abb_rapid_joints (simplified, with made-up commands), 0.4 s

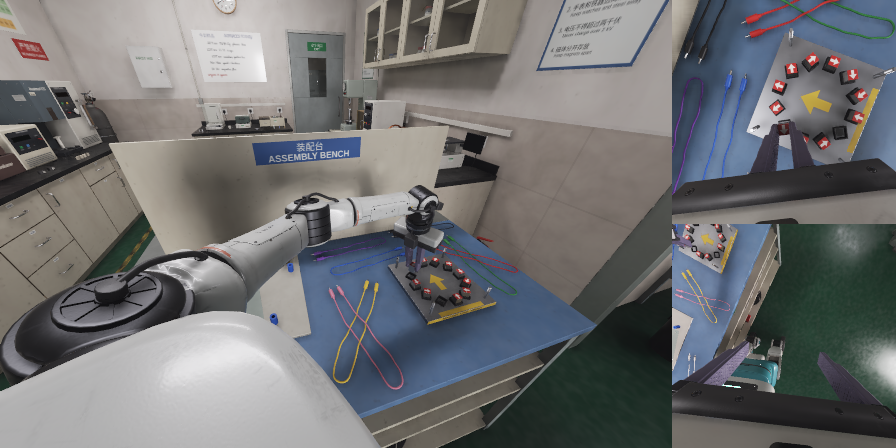R joints 150 32 -101 85 -39 115 -120, 335 -163 525, 0 0 -100, 0 -100 0, 128. L joints 74 36 -73 51 -109 77 24, 653 367 74, 21 4 -98, 17 -99 0, 19. Torso joints 404. Base. Head 54 32. Camera 123 73 575, 50 68 -53, 81 -59 0
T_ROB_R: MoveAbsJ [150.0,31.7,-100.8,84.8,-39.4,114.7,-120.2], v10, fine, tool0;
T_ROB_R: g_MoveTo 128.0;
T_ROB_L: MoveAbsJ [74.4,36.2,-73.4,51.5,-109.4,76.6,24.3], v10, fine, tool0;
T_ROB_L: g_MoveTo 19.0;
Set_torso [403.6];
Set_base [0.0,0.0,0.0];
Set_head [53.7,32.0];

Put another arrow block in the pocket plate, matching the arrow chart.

T_ROB_L: MoveAbsJ [74.0,36.4,-73.4,51.6,-109.5,76.1,24.4], v20, fine, tool0;
T_ROB_L: g_MoveTo 0.0;
